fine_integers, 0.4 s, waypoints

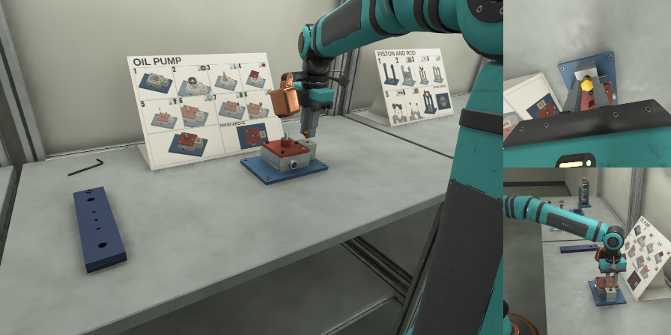R 529 -403 93, 0 0 -100, -95 33 0, 21. Camera 120 297 375, 59 -67 -45, -74 -67 3
52896,-40317,9347,18230,-25573,29,2081

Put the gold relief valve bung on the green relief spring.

52915,-40137,9086,18235,-25573,26,10
